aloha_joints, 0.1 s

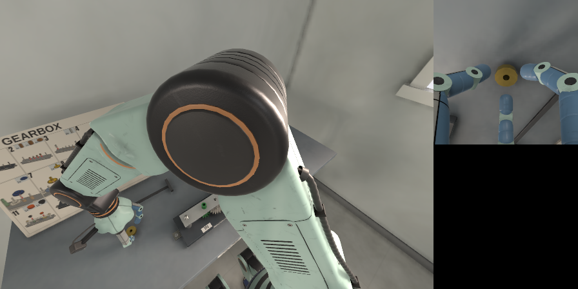R joints -36 16 107 -9 49 48, 355 264 30, 0 0 -100, 99 -12 0, 41, tips 0 -28 146, 24 14 146, -25 15 146. Torso joints 165. Base. Camera 46 161 569, 58 -43 -69, -60 -80 0
[-0.628, 0.273, 1.870, -0.150, 0.847, 0.836, 0.29, 0.000, -0.028, 0.146, 0.024, 0.014, 0.146, -0.025, 0.015, 0.146, 0.165, 0.000, 0.000, 0.000]

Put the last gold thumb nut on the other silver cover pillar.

[-0.626, 0.289, 1.880, -0.153, 0.822, 0.839, 0.29, 0.000, -0.028, 0.146, 0.024, 0.014, 0.146, -0.025, 0.015, 0.146, 0.165, 0.000, 0.000, 0.000]
